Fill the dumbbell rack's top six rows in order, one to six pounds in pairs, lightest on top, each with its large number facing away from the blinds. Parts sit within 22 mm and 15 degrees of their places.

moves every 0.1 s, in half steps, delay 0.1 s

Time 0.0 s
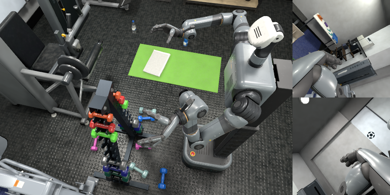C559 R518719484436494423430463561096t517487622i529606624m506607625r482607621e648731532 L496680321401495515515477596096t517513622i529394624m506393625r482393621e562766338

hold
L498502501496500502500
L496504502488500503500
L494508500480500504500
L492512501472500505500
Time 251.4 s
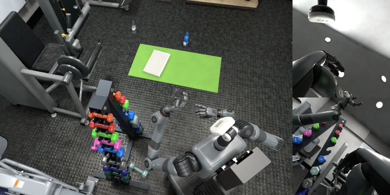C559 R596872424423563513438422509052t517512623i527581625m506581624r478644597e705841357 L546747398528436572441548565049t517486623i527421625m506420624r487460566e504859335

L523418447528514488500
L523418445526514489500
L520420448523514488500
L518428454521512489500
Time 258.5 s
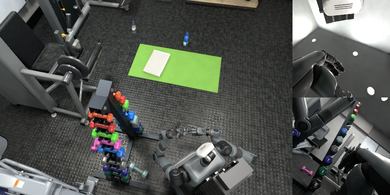C559 R596972424423563513438422509052t517512623i527581625m506581624r478644597e705941357 L554816378528414542461530587049t517486623i527421625m506420624r487460566e516948363

hold
B501500498
B504500492
B509500482
B515500470
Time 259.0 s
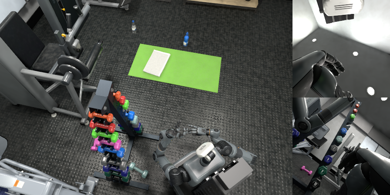C559 R597972425423563514438422509052t517512623i527581625m506581624r478644597e705941357 L554816380528414542462530588049t517486623i527421625m506420624r487460566e516948364

B520499459
B525499449
R502500499 L501500502500502500500 B529498442
B532498437
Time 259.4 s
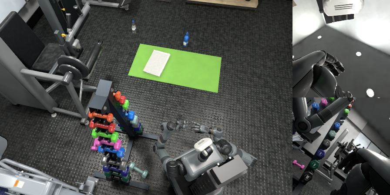C559 R607972435426563525440422519052t517512623i527581625m506581624r478644597e703941351 L557816396534414537477530592049t517486623i527421625m506420624r487460566e518948387

B536498430
R501502502 B538497426
B540497421
B540497421
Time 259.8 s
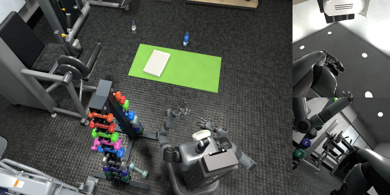C559 R624972446434563541446422532052t517512623i527581625m506581624r478644597e699941342 L567816420542414528498530595049t517486623i527421625m506420624r487460566e526948420

B540497422
B539497422
B538497425
B536497430
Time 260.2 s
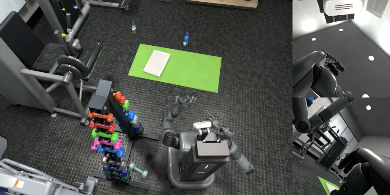C559 R644972454445563555455422543052t517512623i527581625m506581624r478644597e693941335 L583816441547414518520530593049t517486623i527421625m506420624r487460566e543948450

B534497435
B530498442
B526498451
B521499460
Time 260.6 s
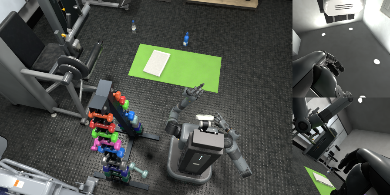C559 R659972456455563563462422550052t517512623i527581625m506581624r478644597e688941331 L596816454549414510535530588049t517486623i527421625m506420624r487460566e557948467

B516499469
B511499479
L497500499 B506499488
R498500501 L497500499500498500500
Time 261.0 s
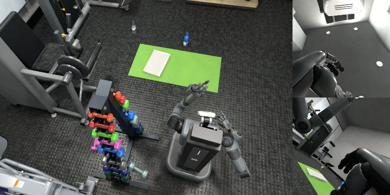C559 R667972457461563567467422553052t517512623i527581625m506581624r478644597e685941329 L604816460550414505543530585049t517486623i527421625m506420624r487460566e568948479

hold
L500500500
hold
hold
B500500500
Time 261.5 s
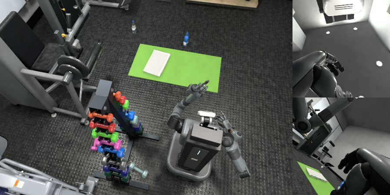C559 R667972457461563567467422553052t517512623i527581625m506581624r478644597e685941330 L604816459550414506542530586049t517486623i527421625m506420624r487460566e568949478

B501500502
B505500506
B511500513
B516500521
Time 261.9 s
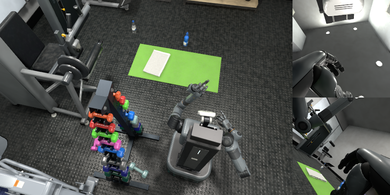C559 R667972459460563567466422553052t517512623i527581625m506581624r478644597e686941333 L604816461550414506541530586049t517486623i527421625m506420624r487460566e568949480

B521501529
B526501535
R499500503 B531501539
L498500501 B536502544
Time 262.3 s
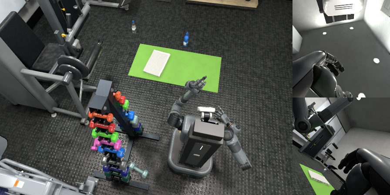C559 R663972476454563563462422550052t517512623i527581625m506581624r478644597e693941351 L600816472549414511534530589049t517486623i527421625m506420624r487460566e562949488

B540502551
B545503557
B549504560
B553504565
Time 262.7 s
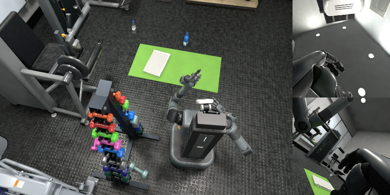C559 R654972500446563556455422544052t517512623i527581625m506581624r478644597e700941375 L593816488547414517521530593049t517486623i527421625m506420624r487460566e555949496

B556504566
B559505569
B563505573
R498500501 B565506575
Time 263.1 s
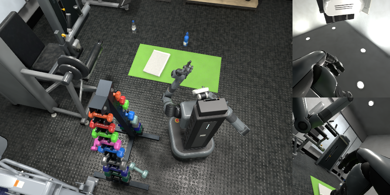C559 R632972538435563542446422532052t517512623i527581625m506581624r478644597e706941433 L575816512542414528499530595049t517486623i527421625m506420624r487460566e534949513

B568506576
B570506579
B570506578
B572507581
